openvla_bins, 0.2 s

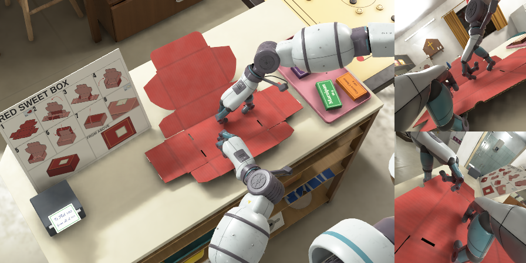R 123 -51 1904, -1 51 86, -88 41 -26, 34, tips 23 20 139, 23 95 140, 9 55 93. L 96 71 1807, -25 12 96, 49 87 2, 36, tips 23 -19 139, 23 -96 141, 8 -55 93. Base. Camera 1627, 1 -51 -86

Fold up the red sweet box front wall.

128 131 134 128 128 128 75 128 128 128 128 128 128 128 128 128 128 128 128 128 128 128 75 128 128 128 128 128 128 128 128 128 128 128 128
